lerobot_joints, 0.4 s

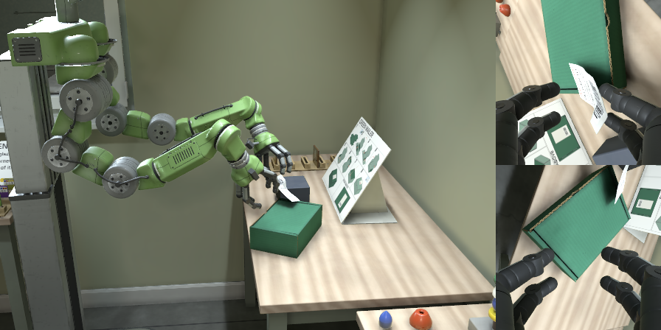R joints 13 -27 78 69 60 -114 10, 553 -208 973, 48 28 -83, 79 27 55, 50, tips 18 -33 147, 18 33 147, -18 33 147, -18 -33 147. L joints -5 9 54 44 62 -100 -9, 656 13 948, 32 -55 -78, -54 56 -62, 41, tips 18 29 146, 18 -28 146, -18 -28 146, -18 38 146. Torso joints 708. Base. Camera 265 -1641 1599, 16 93 -34, 98 -17 -2
{"right_j1.pos": 13.1, "right_j2.pos": -27.0, "right_j3.pos": 77.6, "right_j4.pos": 68.8, "right_j5.pos": 60.3, "right_j6.pos": -114.2, "right_j7.pos": 10.4, "right_grip.pos": 40, "right_thumb_x.pos": 18.4, "right_thumb_y.pos": -33.1, "right_thumb_z.pos": 146.8, "right_index_x.pos": 18.4, "right_index_y.pos": 32.7, "right_index_z.pos": 146.8, "right_middle_x.pos": -18.4, "right_middle_y.pos": 32.9, "right_middle_z.pos": 146.7, "right_ring_x.pos": -18.4, "right_ring_y.pos": -32.9, "right_ring_z.pos": 146.7, "left_j1.pos": -5.5, "left_j2.pos": 9.3, "left_j3.pos": 54.3, "left_j4.pos": 44.3, "left_j5.pos": 62.0, "left_j6.pos": -100.3, "left_j7.pos": -9.5, "left_grip.pos": 32, "left_thumb_x.pos": 18.5, "left_thumb_y.pos": 29.3, "left_thumb_z.pos": 145.8, "left_index_x.pos": 18.4, "left_index_y.pos": -27.6, "left_index_z.pos": 145.6, "left_middle_x.pos": -18.4, "left_middle_y.pos": -27.7, "left_middle_z.pos": 145.6, "left_ring_x.pos": -18.4, "left_ring_y.pos": 37.6, "left_ring_z.pos": 145.8, "t1.pos": 708.3, "forward.pos": 0.0, "left.pos": 0.0, "turn_left.pos": 0.0}

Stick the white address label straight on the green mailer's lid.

{"right_j1.pos": 13.2, "right_j2.pos": -27.1, "right_j3.pos": 77.5, "right_j4.pos": 68.8, "right_j5.pos": 60.3, "right_j6.pos": -114.1, "right_j7.pos": 10.3, "right_grip.pos": 40, "right_thumb_x.pos": 18.4, "right_thumb_y.pos": -32.4, "right_thumb_z.pos": 146.8, "right_index_x.pos": 18.4, "right_index_y.pos": 32.3, "right_index_z.pos": 146.8, "right_middle_x.pos": -18.4, "right_middle_y.pos": 32.5, "right_middle_z.pos": 146.7, "right_ring_x.pos": -18.4, "right_ring_y.pos": -32.9, "right_ring_z.pos": 146.7, "left_j1.pos": -5.6, "left_j2.pos": 8.7, "left_j3.pos": 54.6, "left_j4.pos": 44.6, "left_j5.pos": 62.0, "left_j6.pos": -100.4, "left_j7.pos": -9.3, "left_grip.pos": 31, "left_thumb_x.pos": 18.5, "left_thumb_y.pos": 28.2, "left_thumb_z.pos": 145.8, "left_index_x.pos": 18.4, "left_index_y.pos": -27.2, "left_index_z.pos": 145.5, "left_middle_x.pos": -18.4, "left_middle_y.pos": -26.7, "left_middle_z.pos": 145.4, "left_ring_x.pos": -18.4, "left_ring_y.pos": 35.0, "left_ring_z.pos": 146.6, "t1.pos": 708.4, "forward.pos": 0.1, "left.pos": 0.1, "turn_left.pos": 0.0}
